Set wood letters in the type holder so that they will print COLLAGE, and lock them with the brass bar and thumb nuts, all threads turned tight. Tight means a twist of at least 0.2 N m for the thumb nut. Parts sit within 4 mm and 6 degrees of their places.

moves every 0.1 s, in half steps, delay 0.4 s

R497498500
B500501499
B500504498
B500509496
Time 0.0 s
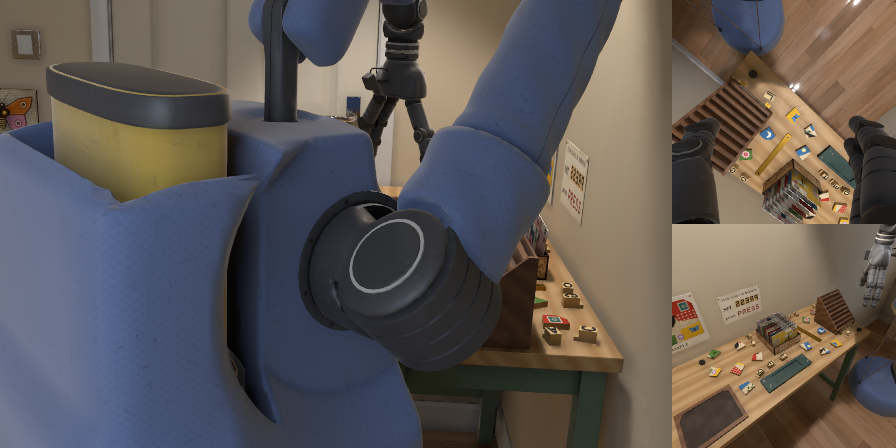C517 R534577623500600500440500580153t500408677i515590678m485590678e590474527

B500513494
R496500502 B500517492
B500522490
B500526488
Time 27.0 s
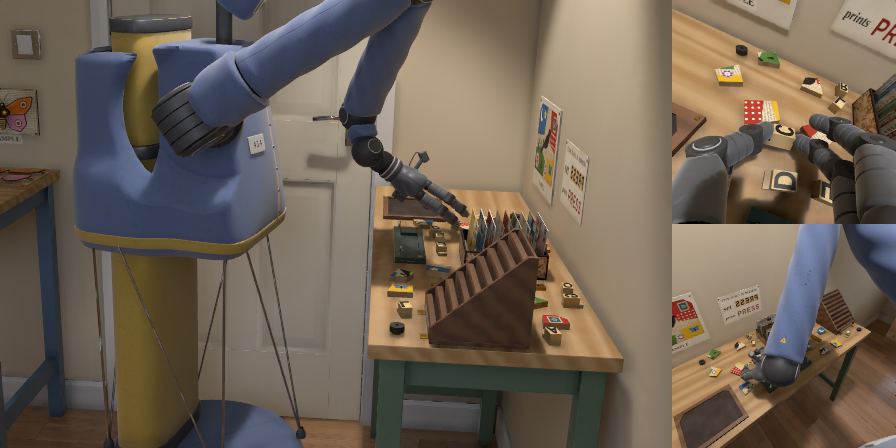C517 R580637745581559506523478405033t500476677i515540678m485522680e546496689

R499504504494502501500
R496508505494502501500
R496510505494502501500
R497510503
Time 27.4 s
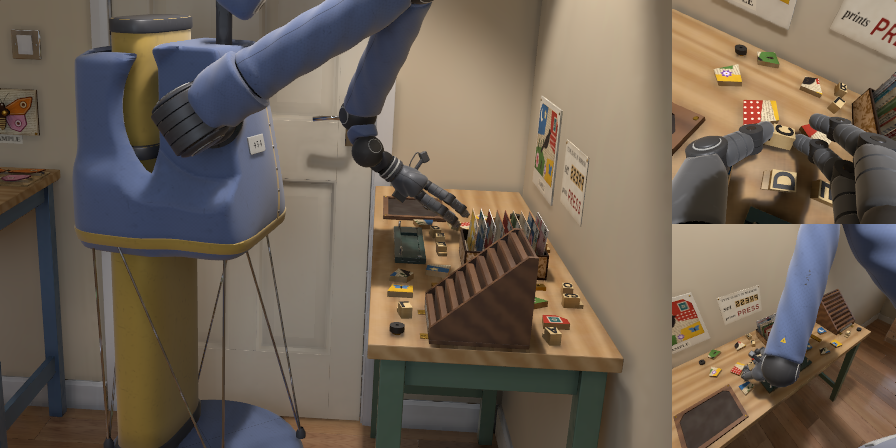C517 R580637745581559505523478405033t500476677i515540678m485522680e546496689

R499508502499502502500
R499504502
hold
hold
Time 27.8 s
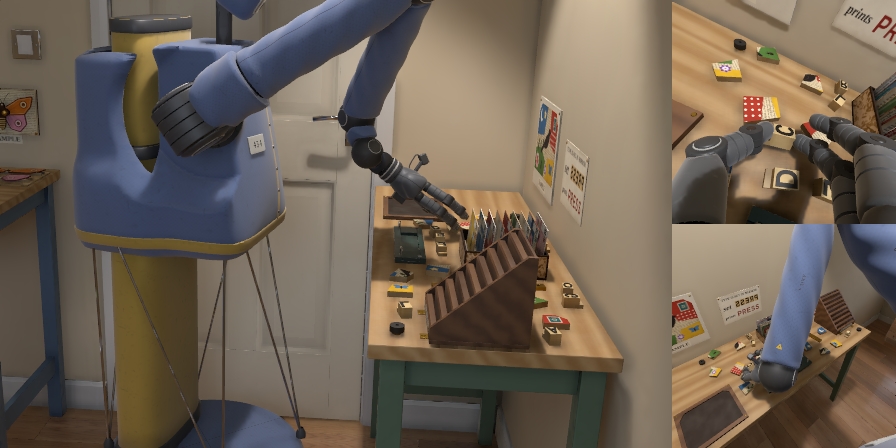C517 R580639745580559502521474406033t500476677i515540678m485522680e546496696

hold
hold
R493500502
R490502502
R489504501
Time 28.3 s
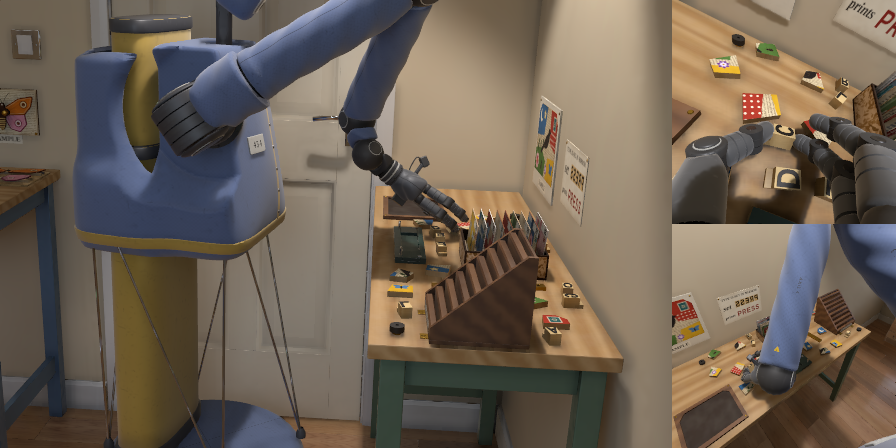C517 R580640745580560501521474406033t500476677i515540678m485522680e547497696

R490504502
R493502502
hold
hold
Rt500493500m500505500
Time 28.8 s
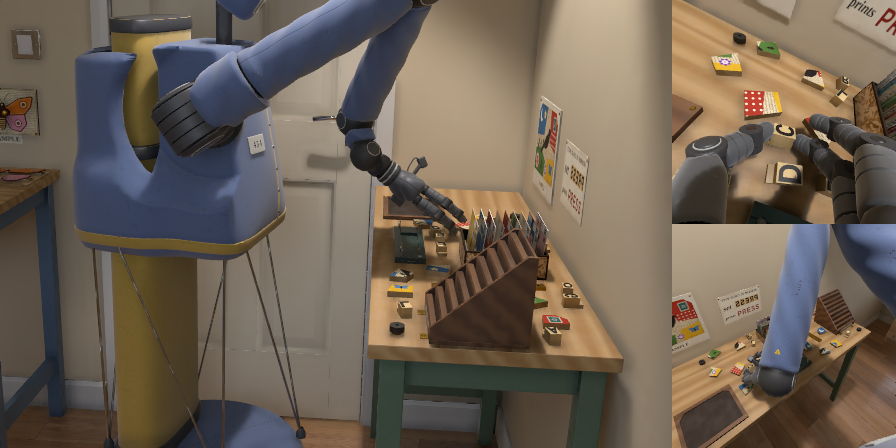C517 R578641745580560501521474406033t500476677i515540678m485522680e547498698

Rt500495499
Rt500495499m500504499
Rt500494500m500504499
R499498502t500496500m500504499
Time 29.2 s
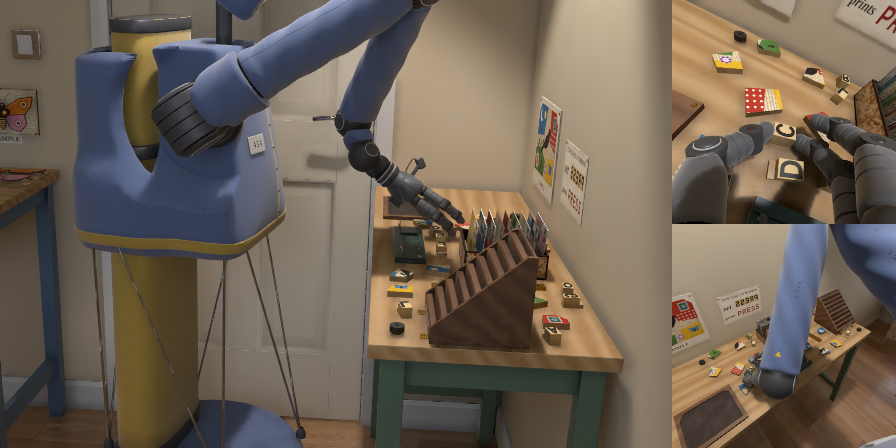C517 R578641745580560501521474406032t500477677i515540678m485523680e547498700

Rt500497501m500503499
Rm500502499
hold
hold
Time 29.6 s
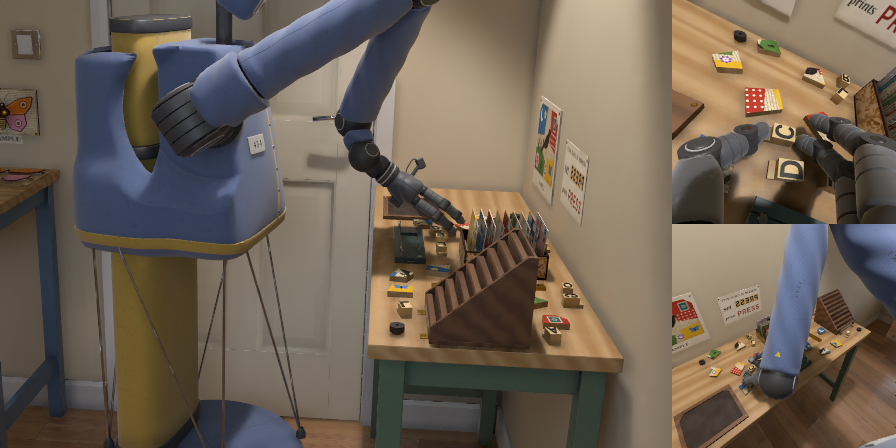C517 R578641745580560501521474406041t500470676i515540678m485527679e547498700

R499472502503502500500t500501500i500492500
R499448502509506502500t500502499i500499500m500498499e463448460
R499448502525518507500t500506499i500497500m500495499e458446437
R500462503541532513500t500501500i500495500m500499500
R503476500550540515500i500495500m500501500
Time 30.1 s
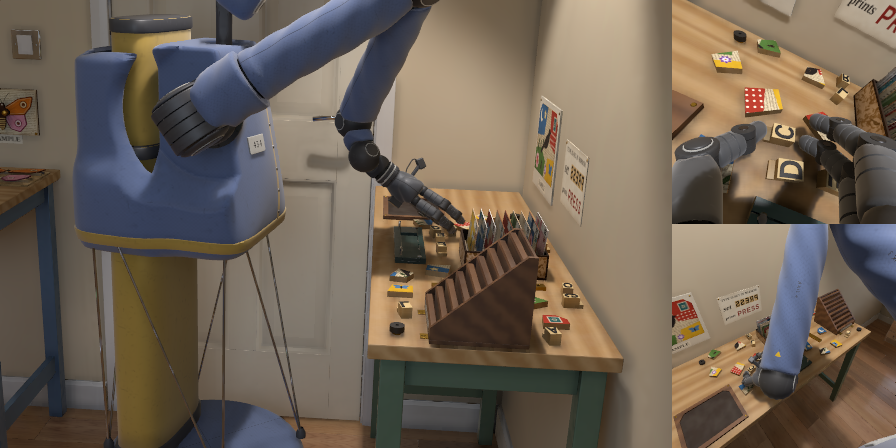C517 R578641745580560501521474406046t500467677i515540678m485530678e547498699

R504486498551542516500i500495500
R503490503550544515500i500497500
R502492504549546516500t500499500e493508432
R500496503546546517500e494510438
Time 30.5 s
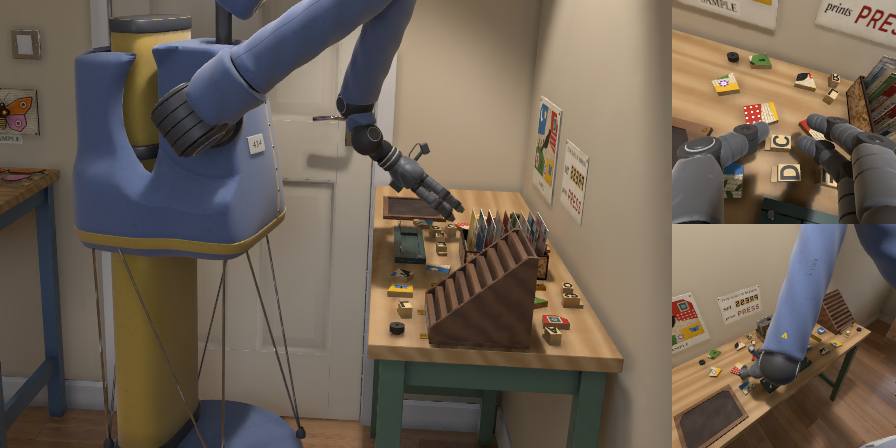C517 R578632745577563501508492401038t500471676i515536678m485527678e540488688

R502496501546548517500i500499500
R503496503546550517500
R503496500543550514500
R502496501541552516500e497516456
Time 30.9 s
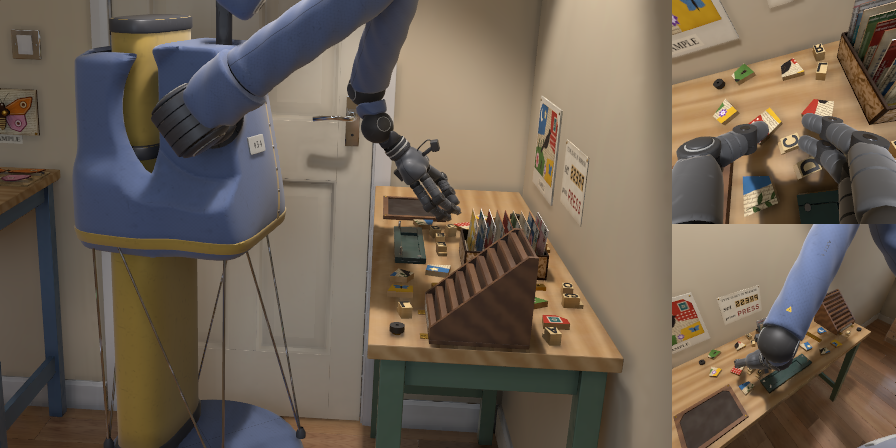C517 R579630745570572502474528408039t500469676i515531678m485529678e538489673

R503496503540554517500
R503496503539554516500
R503498503536554516500e500518462
R503496500536556516500
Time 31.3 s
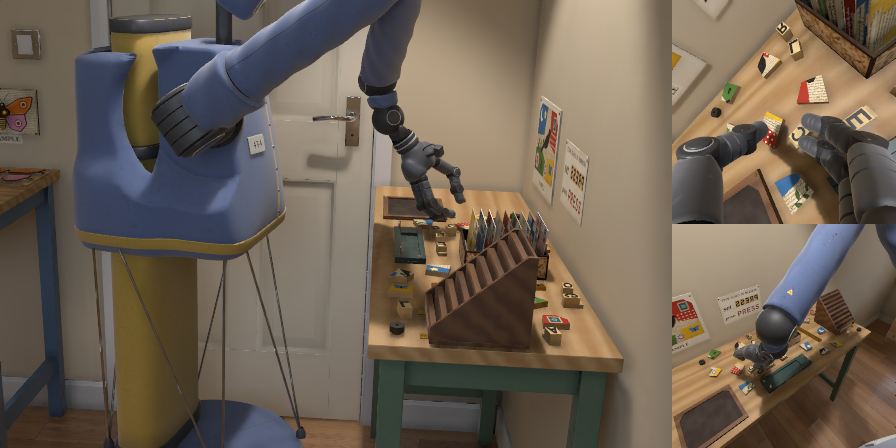C517 R579630745562579503439550438039t500469676i515530678m485529678e537492661

R502496501533556517500
R502498501533558517500
R503498503530558517500e503520471
R504496501529560518500
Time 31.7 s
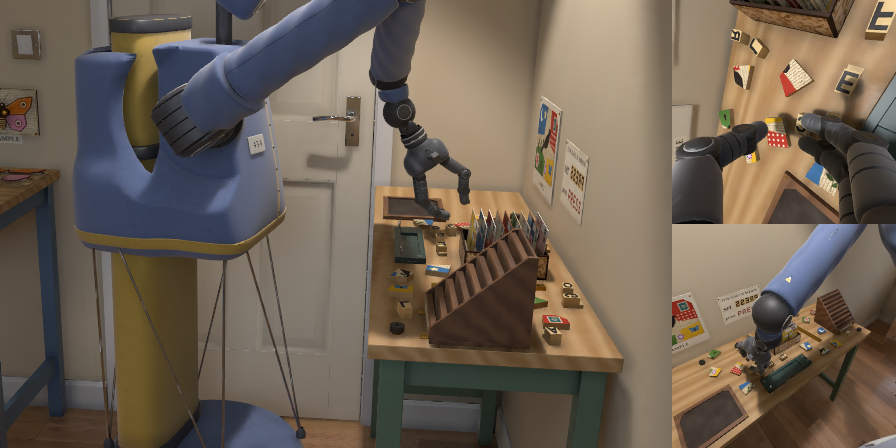C517 R580630745553585503416552484039t500469676i515530678m485529678e537494654

R502496501527560517500
R502498501526562516500e502516481
R503498503524562517500e496500492
R503496503522562518500
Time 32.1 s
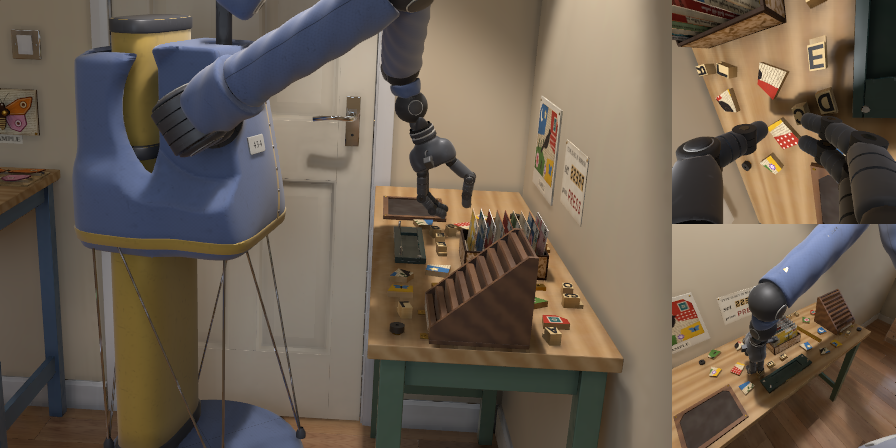C517 R580630745543590504414539533039t500469676i515530678m485529678e537498648

R502496501520562516500
R504498501519564518500e508524484
R503498500516564518500
R503498503515562517500
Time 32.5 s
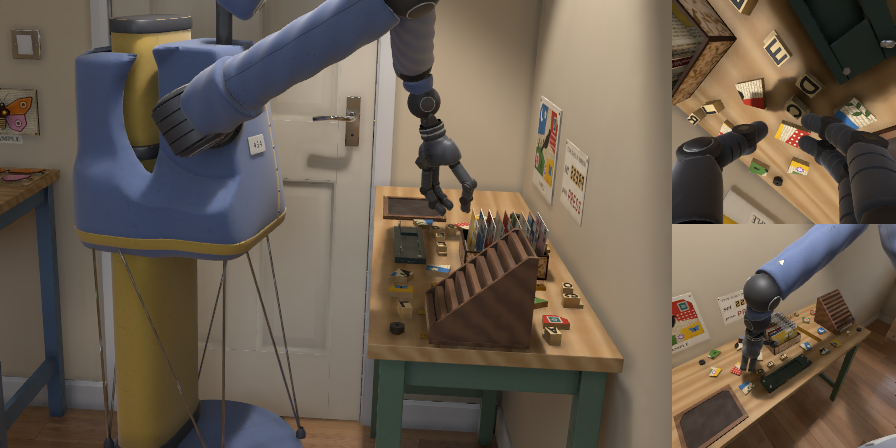C517 R581630744533594505436518575039t500469676i515530678m485529678e537500645

R502500504513560516500e511528486
R502502501510550513500
R500502500507536511500
R500500503503518505500
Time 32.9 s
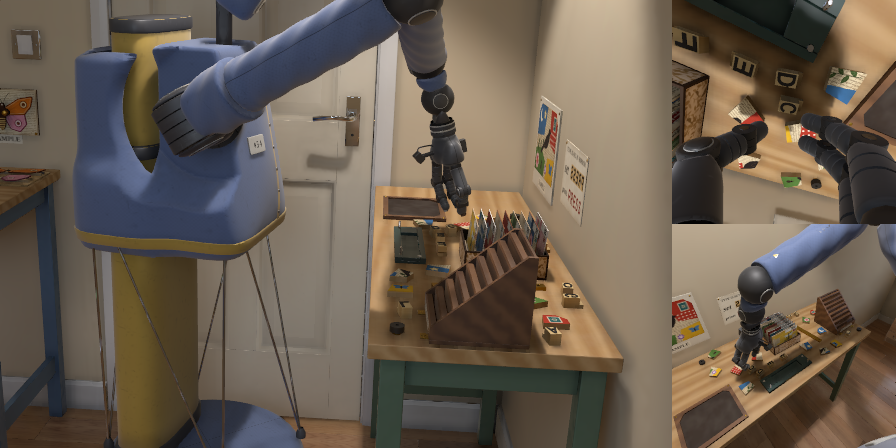C517 R581629744522597505477500597039t500469676i515530678m485529678e538504643

hold
hold
hold
R496524502500498500500e507512501
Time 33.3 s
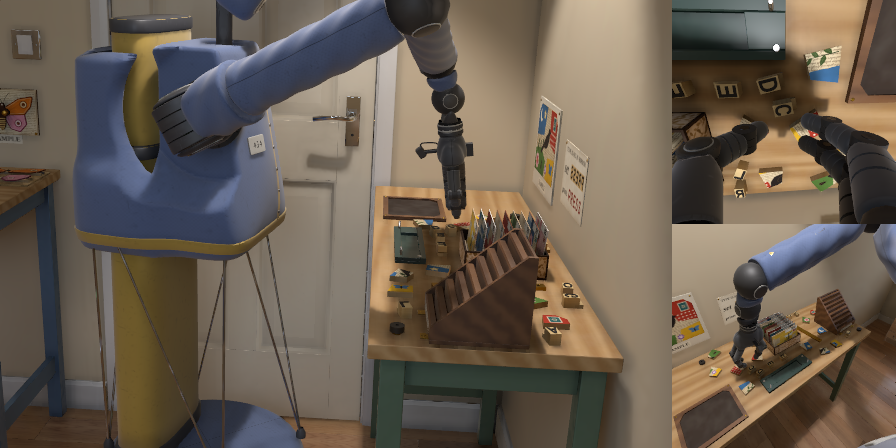C517 R582630744514599506514492599039t500469676i515530678m485529678e540509641

R496546502500496500500
R497550503
R497538503
R496520502
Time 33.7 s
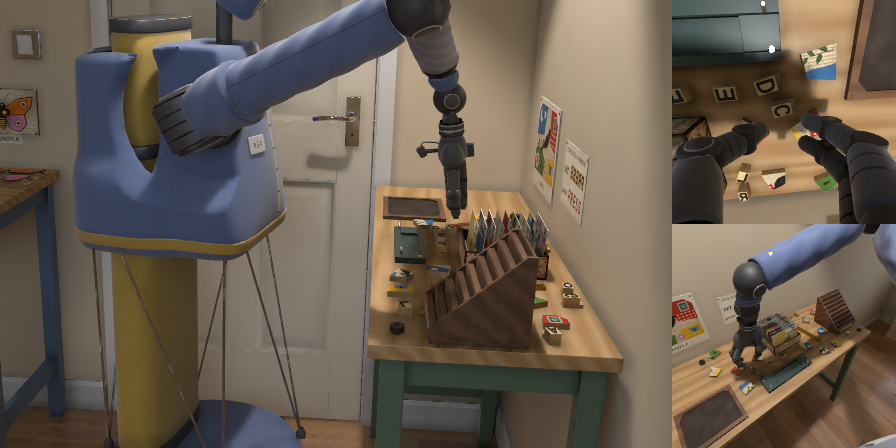C517 R582630744514599506516492598039t500469676i515530678m485529678e541509641

R499506502
R499498502
hold
Rt500507500i500496501
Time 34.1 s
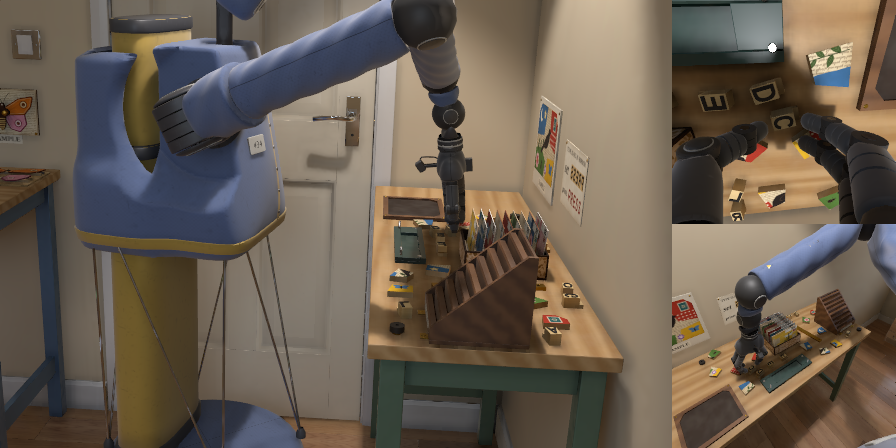C517 R581640745513599506515492599039t500469676i515530678m485529678e544515642

hold
Ri500496501
Ri500495500
Ri500495500
Ri500494499
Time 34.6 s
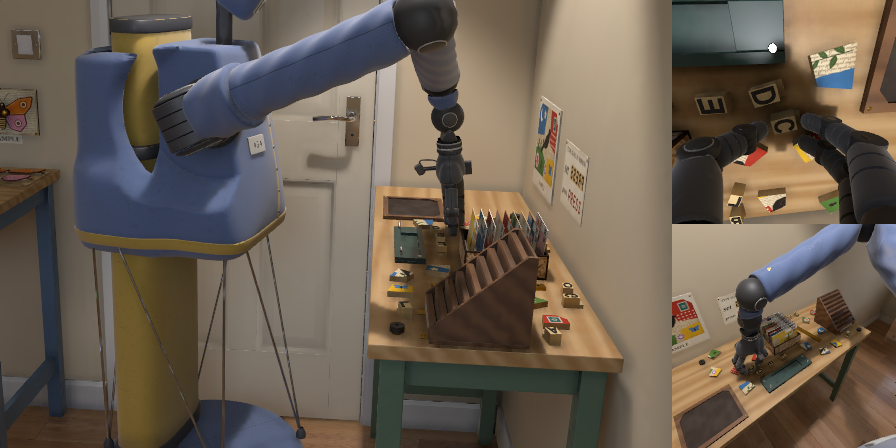C517 R581641745514599506515492599037t500470676i515529678m485529678e544516641

Rt500501500i500494499
hold
Rt500503500i500495500
Rt500504500
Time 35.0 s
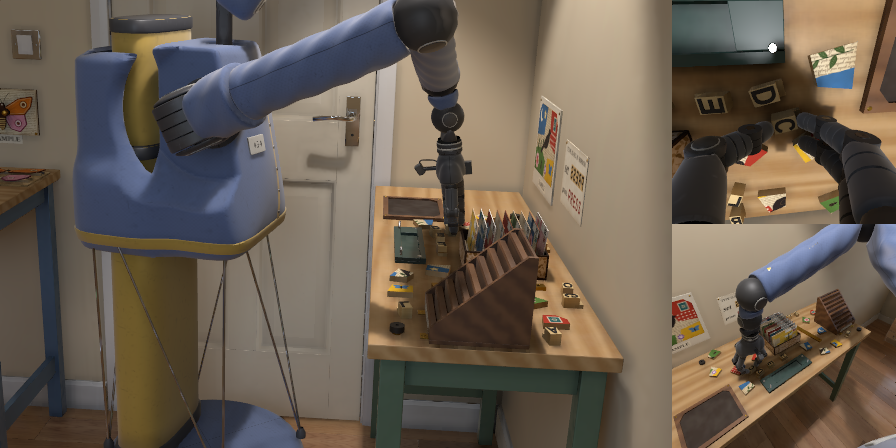C517 R581641745514599506515491599029t500475677i515524679m485529678e544516641

Rt500505499
hold
hold
R499474502498498499500
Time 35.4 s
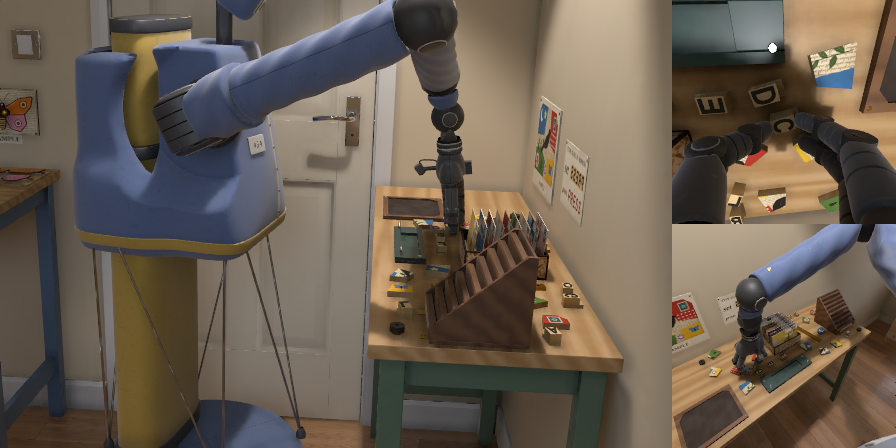C517 R581641745514599506515491599029t500475677i515522679m485529678e544515641

R495448496498494499500
R477436474497474497500e458458463
R461440450496450499500e443458440
R451456437496438499500e437470428
R451474434494434498500e440484425
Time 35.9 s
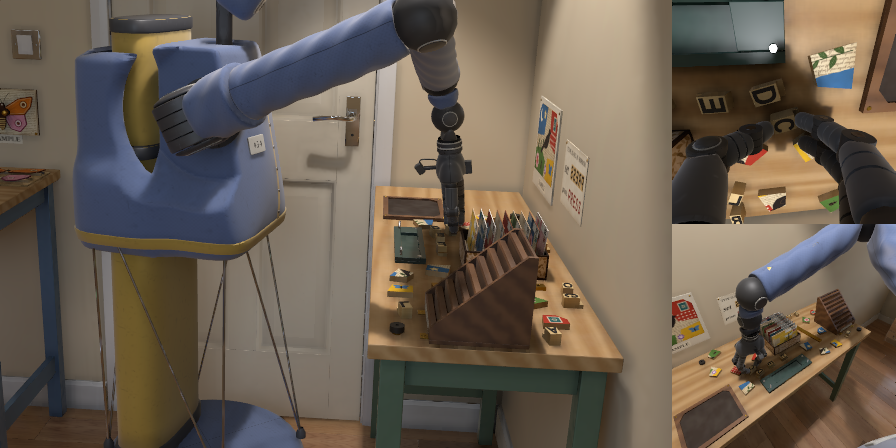C517 R581639744514599506514492599028t500476677i515522680m485529678e544514641

R451486434494434498500e441494426
R451490434494434498500e440498425
R451494434494434498500e440502425
R449498433494432498500e439506427
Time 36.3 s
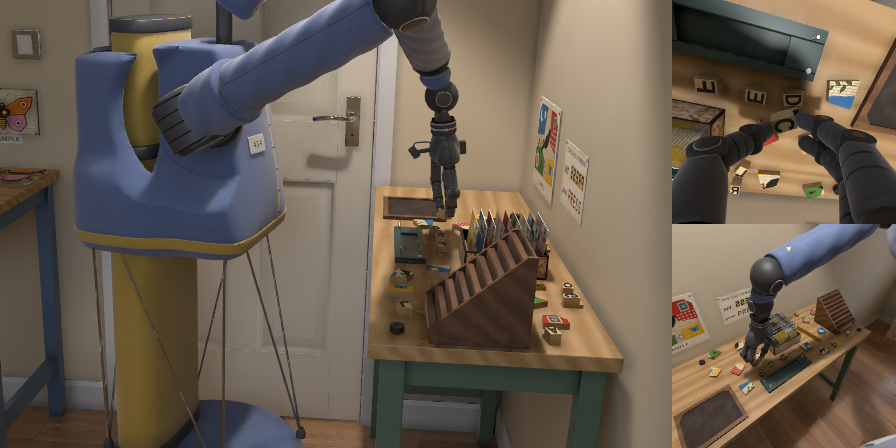C517 R574627735513599508483494598028t500476677i515523680m485529678e532505630

R451504434495434496500e437514428
R453508438495438496500e440518431
R464516452497452497500e458522447
R476522470497466497500
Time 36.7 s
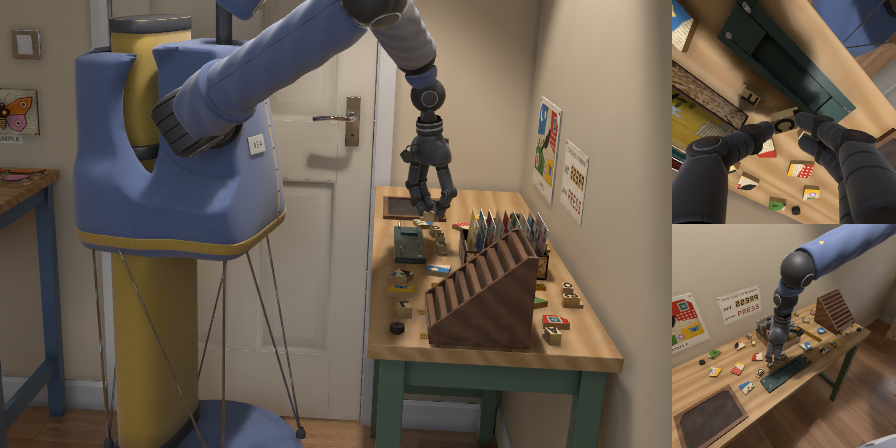C517 R564625720511599511438499578028t500476677i515523680m485529678e519504614

R487516487
R496504499499496502500
hold
R499496502
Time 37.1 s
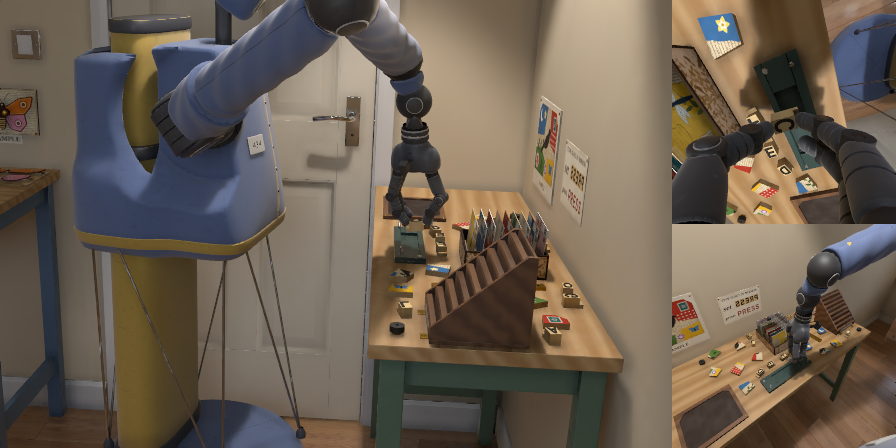C517 R554627707510599513410503544028t500476677i515523680m485529678e507507601

R500498500
R500510500
R501522498
R501524498
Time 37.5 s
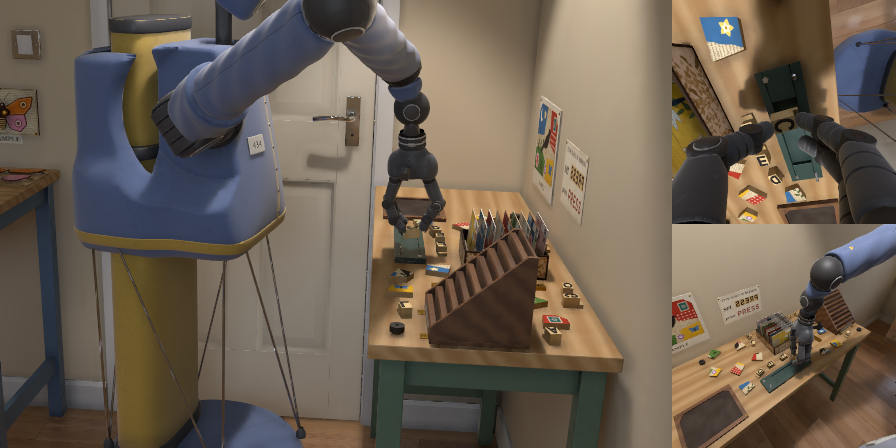C517 R553630705508599513407503537028t500476677i515523680m485529678e506509599

R500520500
R497514503
R496510502
R493506502
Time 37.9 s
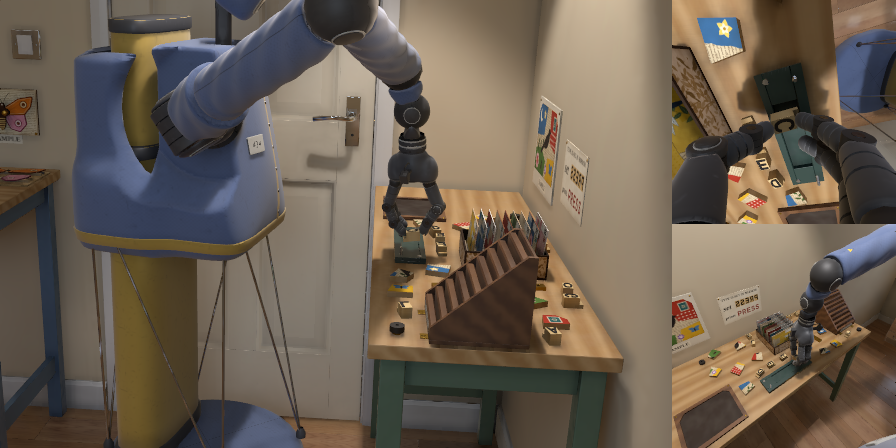C517 R553632704508599513407503537028t500476677i515523680m485529678e507510599

R493504502
R497502503501500506500
R502502501500500513500e509504505
R506504499500500518500
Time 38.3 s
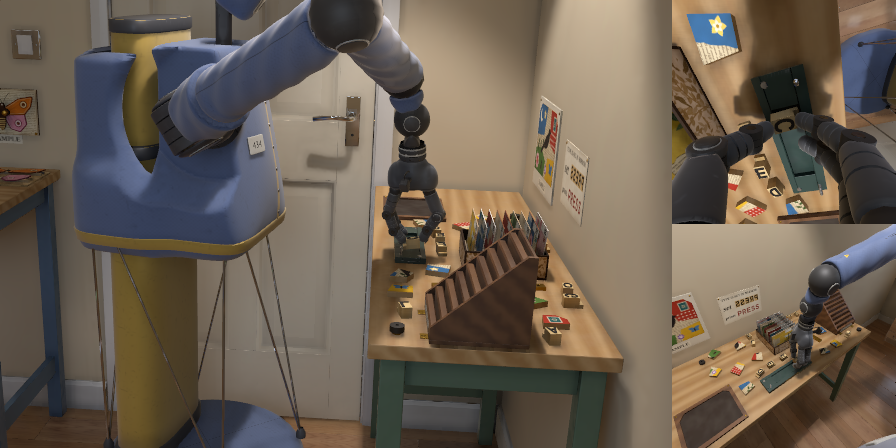C517 R553636704508599513407503537028t500476677i515523680m485529678e509513598

R507506501500500518500
R506506499500500513500
R503502497499500507500
hold
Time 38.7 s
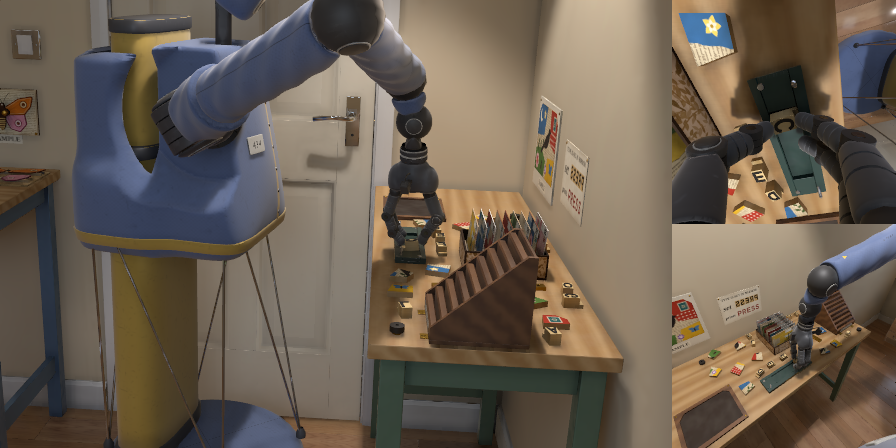C517 R553637704504599513407499537028t500476677i515522680m485529678e510514599

R499498502500500500500
hold
hold
Rt500494500i500505500
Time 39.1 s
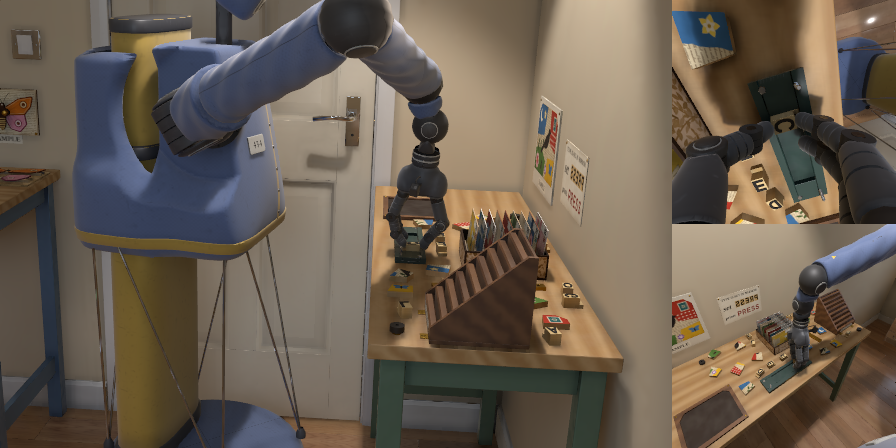C517 R554639703494599513408489537028t500476677i515522680m485529678e513515600

Rt500495499
Rt500496498i500504499
Rt500494499i500505500
Rt500495500i500504499
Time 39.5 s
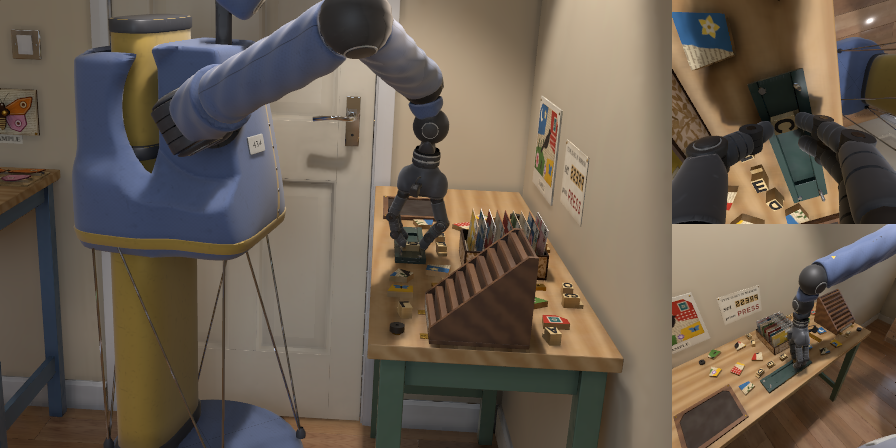C517 R554639703494599513408489537028t500476677i515523680m485529678e513515600

Rt500497501i500503499
hold
hold
hold
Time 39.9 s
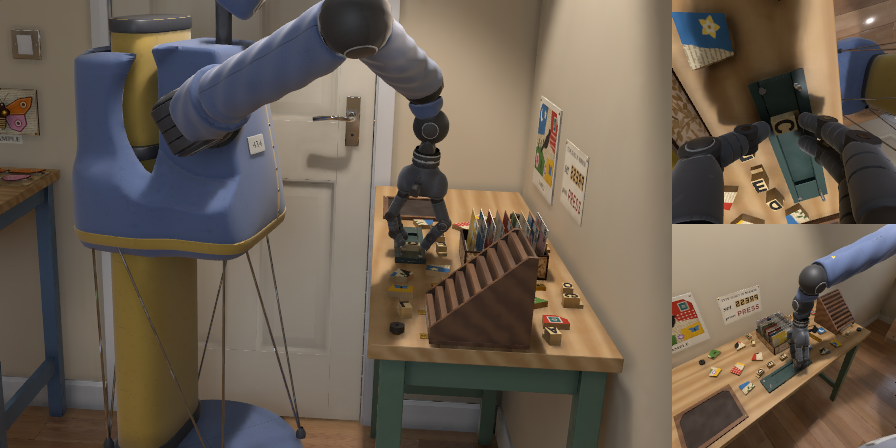C517 R554639703494599513408489537036t500471676i515527680m485529678e513515600

R499468502t500501500i500500499
R503438500e470466496
R516410487498508499500e457452496
R532396474497516500500e451454494
R555404455497524500500e457464493
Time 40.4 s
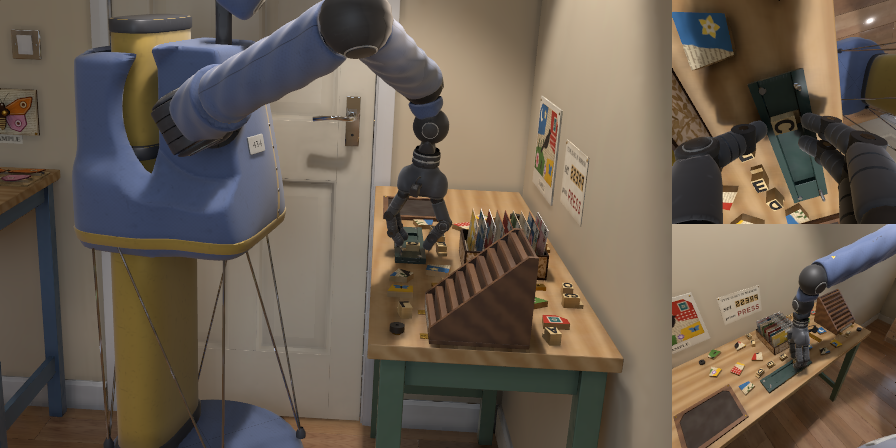C517 R554639703494599513408489537040t500468676i515530679m485529678e513515600

R573424439496532502500e471476494
R588444427494538501500e484488497
R590462424493542499500e494496501
R593474421494544498500e503502503
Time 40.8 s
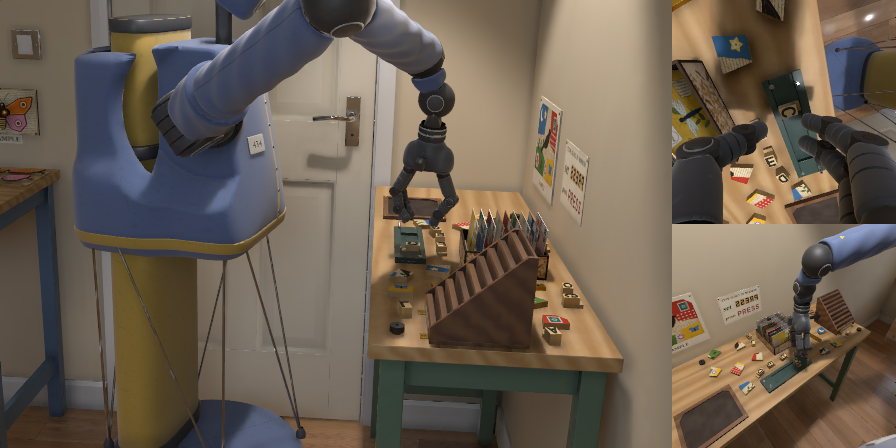C517 R557622700495599513410490542039t500468676i515530678m485529678e504506600

R596478421494544498500e510502503
R596482418494542498500e518506507
R597484419494542498500e522508511
R597492419495544496500e527514512
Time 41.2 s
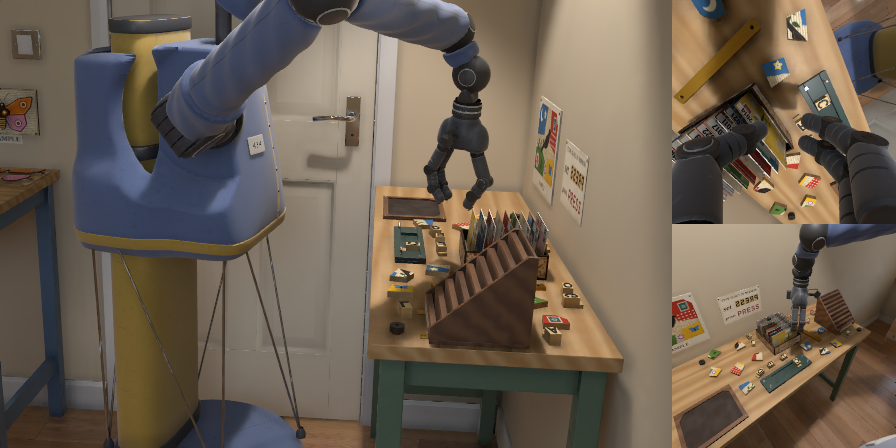C517 R575609685498599512425491565039t500468676i515530678m485530678e500502599

R597504422494544495500e532520511
R592532428494540495500e541534510
R586560436497536495500e549548506
R569588453498526496500e547558500
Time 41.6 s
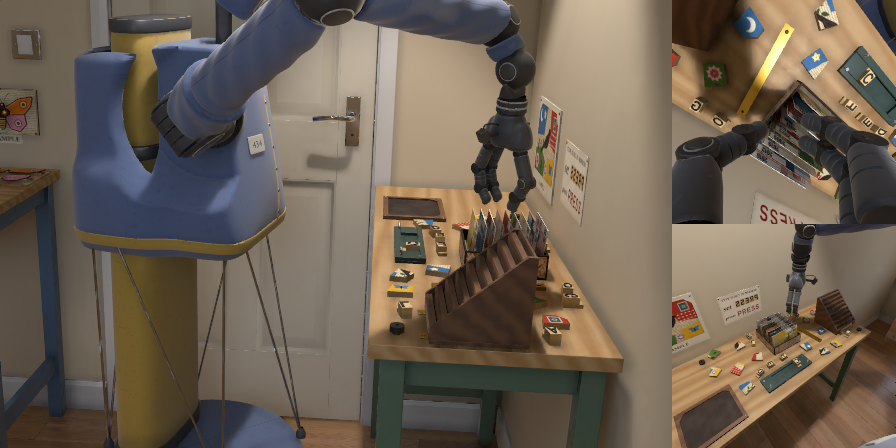C517 R596605667501600509449493586039t500468676i515530678m485529678e503503601

R550600471498518496500
R527588489
R513566497497504497500
R503534503
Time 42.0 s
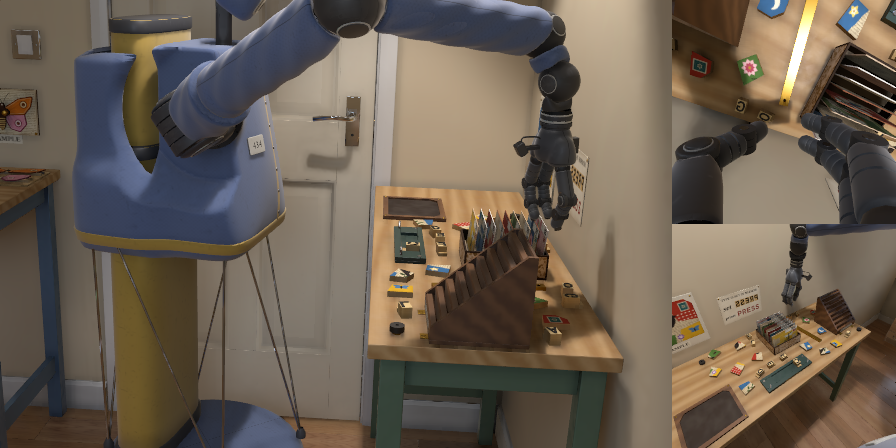C517 R617611651505600507476495597039t500468676i515530678m485529678e511509603

R499510504
hold
hold
R498524499
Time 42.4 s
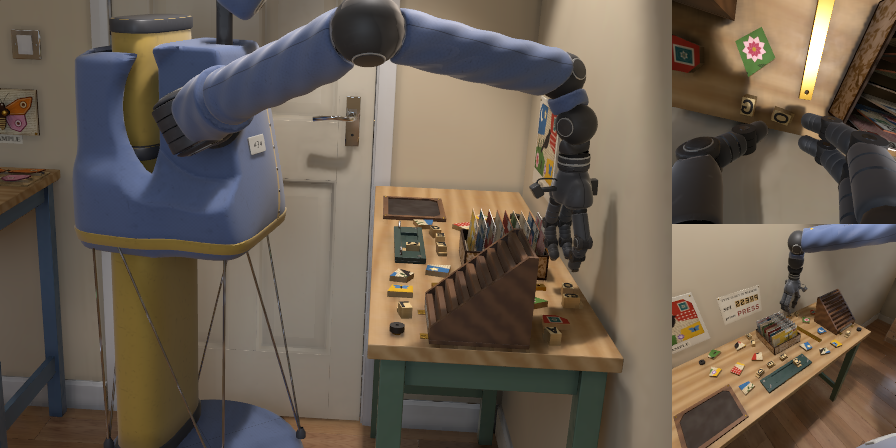C517 R624629646507600506484496599039t500468676i515530678m485529678e518519602

R497548497498500499500
R496550499e508528494
R497538500e507522495
R497520503e505516497
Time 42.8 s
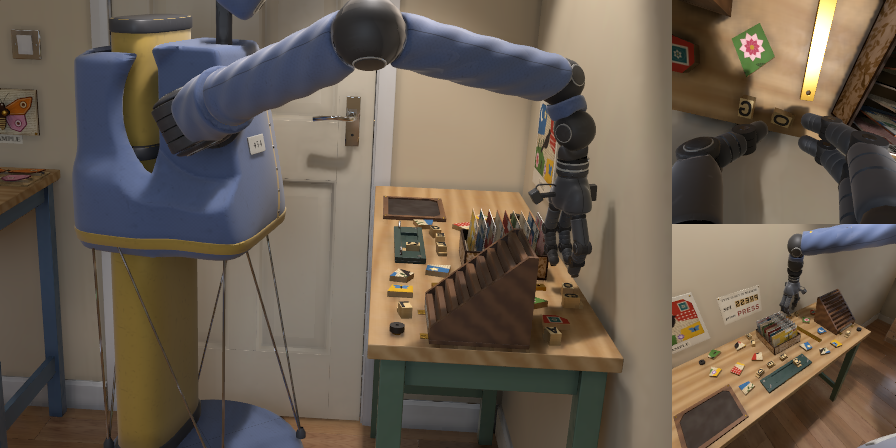C517 R624630647507600505485496599039t500468676i515530678m485529678e518520602

Re503506500
hold
hold
hold
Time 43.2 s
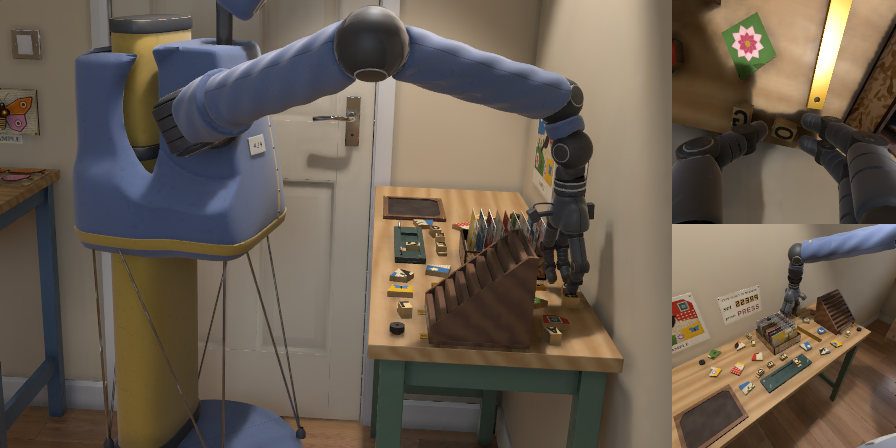C517 R624640646508600504485497599039t500468676i515530678m485529678e520525601

hold
Rt500507500i500507500m500496501
hold
Rt500506500i500507500m500496501
Rm500495500
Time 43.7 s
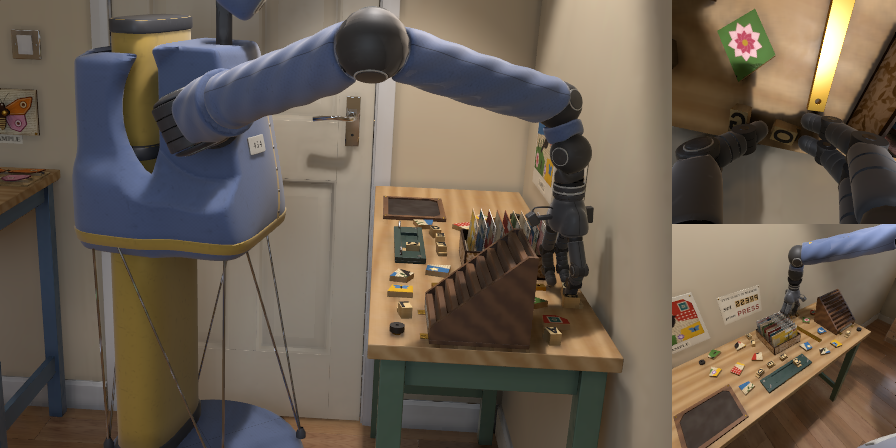C517 R624641646508600504485497599039t500468676i515530678m485529678e520525601

Rm500495500
Rm500495500
Rt500501500m500495500
Rt500502500m500495500
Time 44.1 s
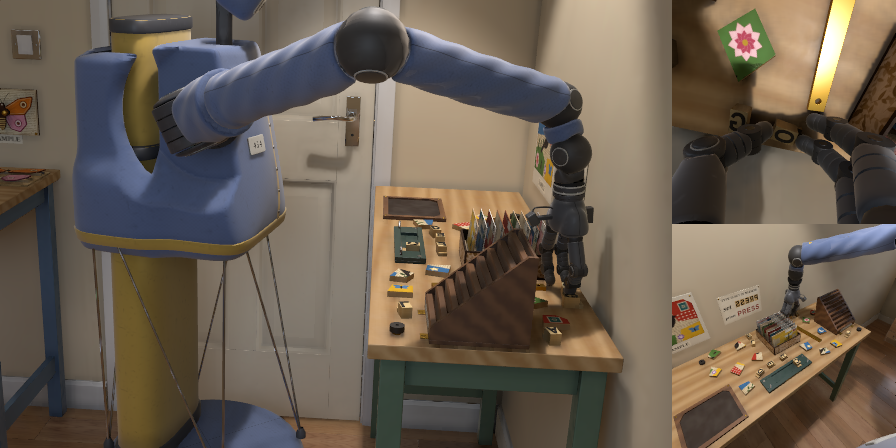C517 R624641646508600504485497599034t500475676i515537678m485526679e520525601

Rt500503500m500494499
Rt500504500
hold
Rt500505499
R499494502
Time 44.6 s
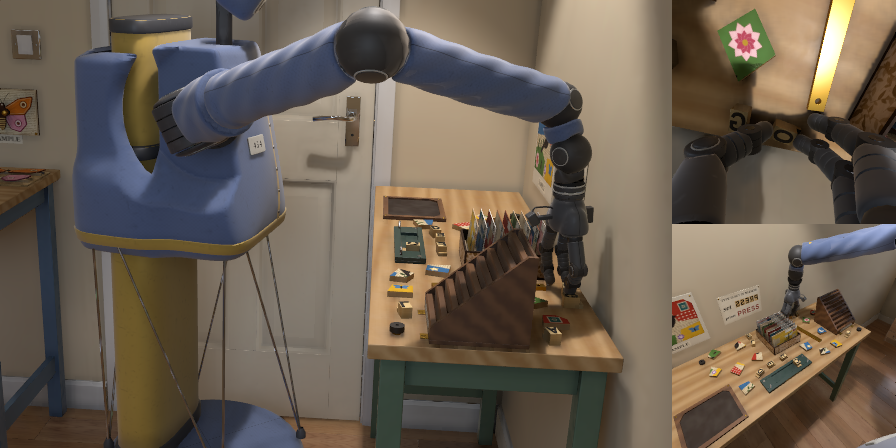C517 R624641646508600504485497599033t500475677i515538678m485522680e520525601

R497472503
R496444505500498500500
R487412513500492500500
R474394523498484499500e474446507
R454396540497470497500e465438508
R436410556496456499500e462442505
R422434568496446499500e462452500
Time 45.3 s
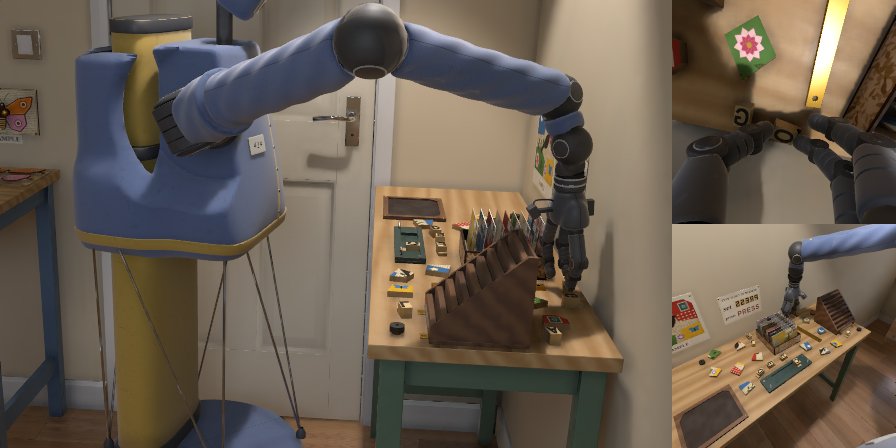C517 R624636646508600505484497599032t500476677i515538678m485522680e518522601

R414452574496440499500e463460498
R409468580496436499500e466466498
R406478583496436499500e472472500
R406482583496434499500e473474501
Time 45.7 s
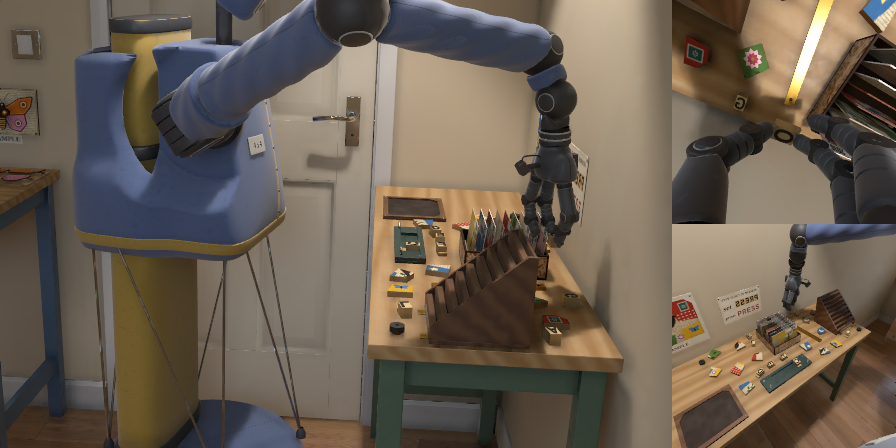C517 R615615654509600504463499593032t500476677i515538678m485522680e510509602

R404484582496434499500e476474504
R403484584497434500500e481476505
R403488584497434500500e484476510
R405500585496434499500
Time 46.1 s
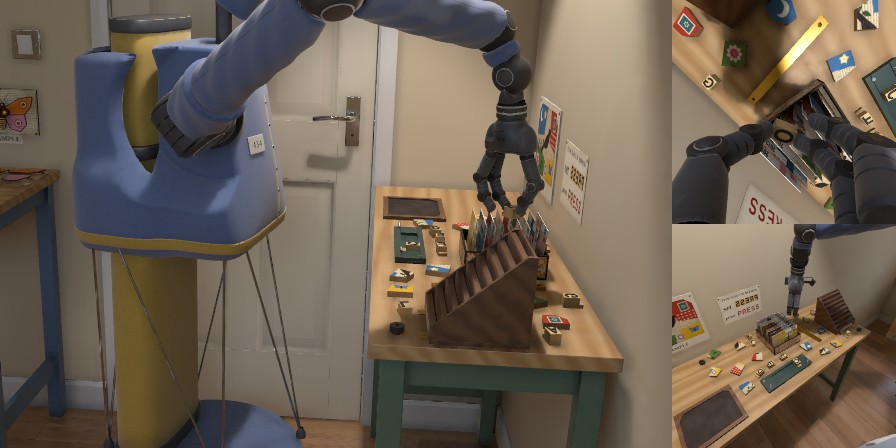C517 R596607670509599504426504567032t500476677i515538678m485522680e502500602

R407516582496434499500
R416544574497440500500e521504512
R430572564497450500500e537516512
R448592548500464500500e551536511
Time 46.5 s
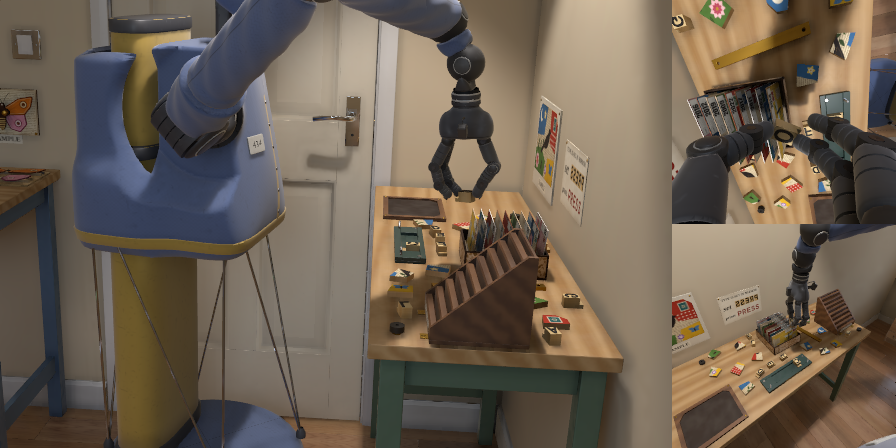C517 R575605687509600505403507524032t500476677i515538678m485522680e496493604

R468600530502478501500e556548504
R483582515502490501500
R492556506500496500500
R495524503
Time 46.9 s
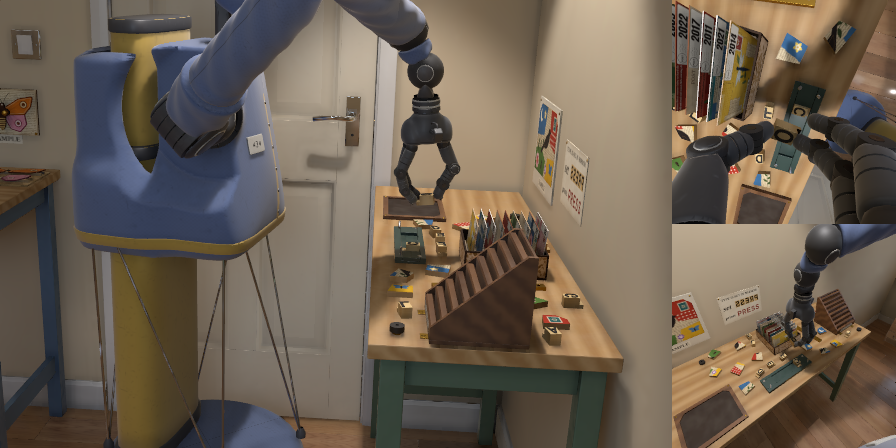C517 R557613702508600504402509481032t500476677i515538678m485522680e500492608

R497506503
hold
hold
R503506503
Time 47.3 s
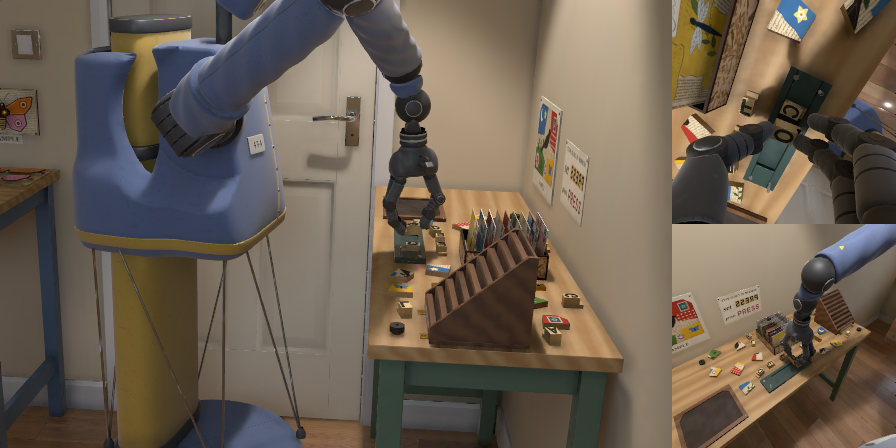C517 R553631706507600505405509470032t500476677i515538678m485522680e511500610

R503514503502498501500
R502518504
R500514503
R499512502
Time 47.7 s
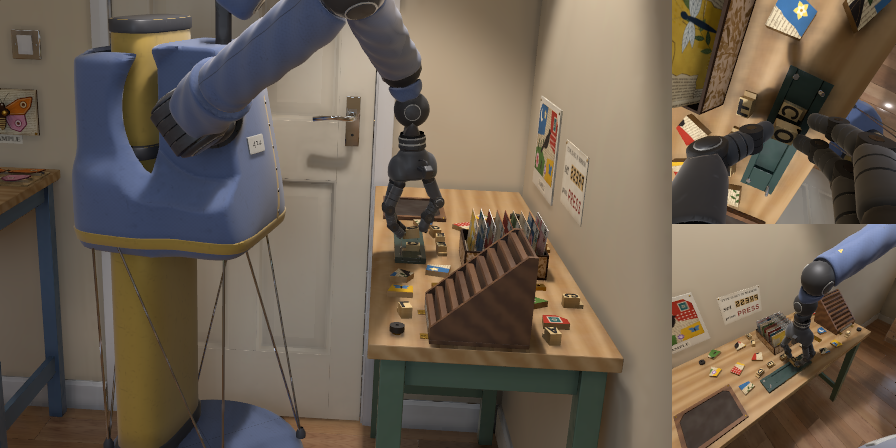C517 R553632706508600505405509470032t500476677i515538678m485522680e511500610

R496508502
R493506502
R492504501
R496502502501500506500
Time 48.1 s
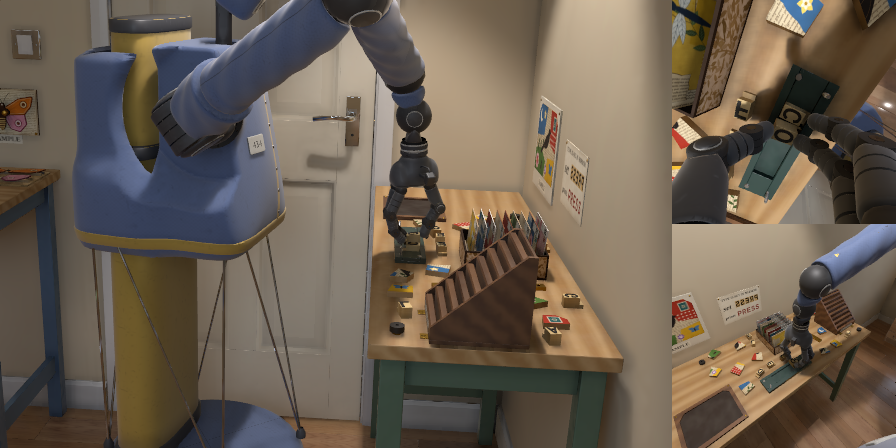C517 R554636706507600506405508469032t500476677i515538678m485522680e514503609

R502502501501500511500
R504504501500500516500
R506504502500500516500e512508504
R503504500500500510500
